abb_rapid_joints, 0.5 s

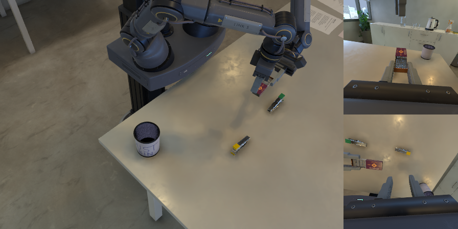R joints -10 39 21 74 -34 88 16, 502 -101 1059, -8 -11 -99, 36 -93 7, 38. L joints 29 52 23 104 56 53 36, 473 41 950, 10 -98 -18, -100 -10 1, 29. Torso joints 521. Base. Camera 864 -846 1923, -43 43 -79, 71 70 0
T_ROB_R: MoveAbsJ [-9.9,38.9,21.0,74.1,-33.5,88.2,15.6], vmax, fine, tool0;
T_ROB_R: g_MoveTo 38.0;
T_ROB_L: MoveAbsJ [29.3,52.0,23.1,103.6,56.0,52.5,35.7], vmax, fine, tool0;
T_ROB_L: g_MoveTo 28.8;
Set_torso [521.2];
Set_base [0.0,0.0,0.0];

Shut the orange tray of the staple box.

T_ROB_R: MoveAbsJ [-20.2,36.1,12.2,70.3,-23.6,89.9,65.3], vmax, fine, tool0;
T_ROB_L: MoveAbsJ [29.2,52.1,23.4,104.3,56.4,51.8,35.1], vmax, fine, tool0;
T_ROB_L: g_MoveTo 22.5;
Set_base [-0.1,0.0,0.0];
